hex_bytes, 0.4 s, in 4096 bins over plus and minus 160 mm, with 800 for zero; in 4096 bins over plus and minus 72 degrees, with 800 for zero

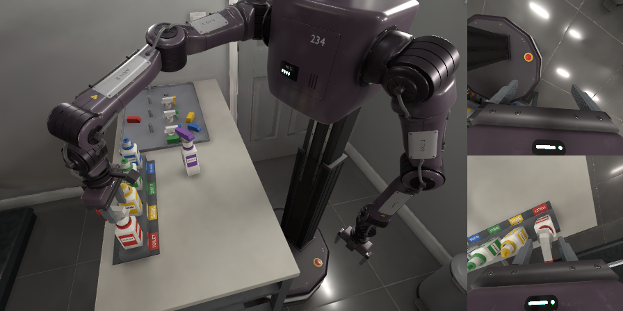R -312 574 395, 0 100 0, -6 0 -100, 52. L 493 1057 512, 1 100 1, 63 0 -78, 110. Base. Camera 1625, 0 69 72, 100 0 0

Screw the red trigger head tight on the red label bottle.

8068006DC7F67FE4B187E800800800800800800000800800800
